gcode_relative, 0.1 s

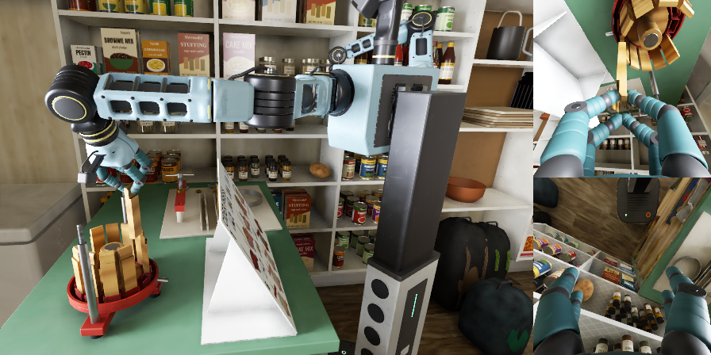R 375 -166 358, 0 0 -100, 0 100 0, 112, tips 19 -66 131, 19 66 131, -19 66 131, -19 -66 131. L 143 673 285, 39 -40 -83, 72 69 0, 2, tips 19 10 129, 19 -9 130, -19 -5 128, -19 5 128. Base. Camera -519 825 507, 76 -57 -31, -59 -81 3

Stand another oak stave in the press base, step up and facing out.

T2 G91 G1 X-0.2 Y-0.8 Z-3.4 A0.0 B0.0 C0.0 S0.0
